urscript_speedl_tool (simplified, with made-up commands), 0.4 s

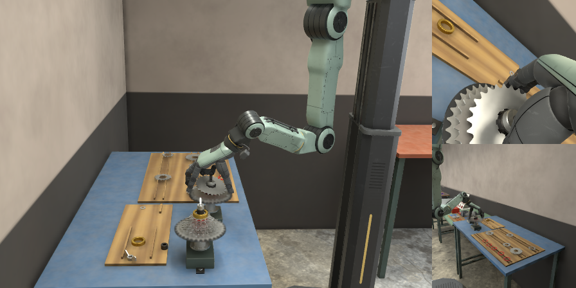R -6 553 1266, 0 99 13, -99 -1 11, 115, tips 20 -13 148, 31 126 149, 8 125 150, -13 48 79. Base. Camera 678, 1 30 95, 100 -2 0

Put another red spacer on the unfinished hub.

speedl(in_tool([-0.001, 0.000, -0.006, 0.00, 0.00, 0.00]), a=5)
rq_move(0)
set_thumb([0.000, 0.000, 0.000])
set_index([-0.003, -0.001, 0.000])
set_middle([0.000, 0.000, 0.000])
set_ring([0.000, 0.000, 0.000])
set_base([0.000, 0.000, 0.000])
